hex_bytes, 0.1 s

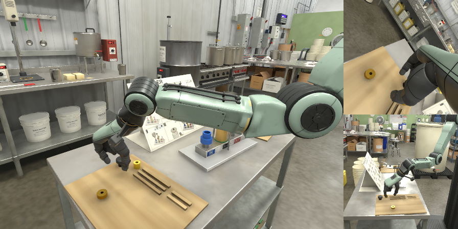R -161 347 494, 8 98 16, -89 0 46, 30, tips 19 22 149, 20 90 150, 8 52 89, -13 48 79. Base. Camera 437, 1 36 93, 100 -3 0

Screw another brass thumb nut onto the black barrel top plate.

8D47FA8408087FE834BD8800800800800800800800800800800800800800800800
